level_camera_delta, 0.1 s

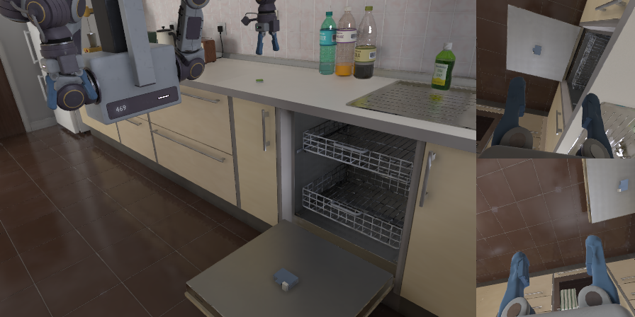R -376 188 753, 0 100 0, 74 0 68, 72. L 91 195 1293, 0 100 0, 74 0 68, 72. Base. Camera 1316, -3 43 90, 100 7 0

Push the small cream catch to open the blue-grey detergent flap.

hold
